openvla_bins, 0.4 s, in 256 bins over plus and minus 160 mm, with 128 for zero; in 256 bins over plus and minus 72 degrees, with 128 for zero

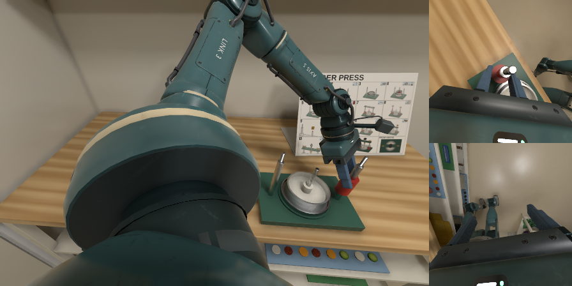R 350 341 -69, 0 77 64, 30 61 -74, 110. L 354 94 474, 37 91 20, -75 42 -51, 34. Base. Head 72 39. Camera 482, 0 -77 -64

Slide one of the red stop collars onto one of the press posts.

128 128 128 128 128 128 255 128 149 145 128 128 128 0 128 128 128 128 128
